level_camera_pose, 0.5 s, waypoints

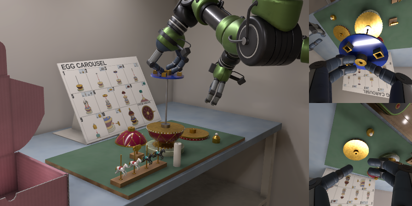R 199 279 1258, -34 94 3, -8 0 -100, 30, tips 0 -24 130, 12 23 131, -12 23 131. L 40 159 1135, -8 90 42, -87 14 -47, 16, tips 0 17 129, 12 -18 131, -12 -14 130. Base. Camera 422, 1 22 98, 100 -3 0
R550570565466594503492500400030t500500500i500500500m500500500 L510540534492590542413514453016t500500500i500500500m500500500 B500500500

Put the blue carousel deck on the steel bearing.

L510563534492590542413514453001t500498500i500505498m500499500
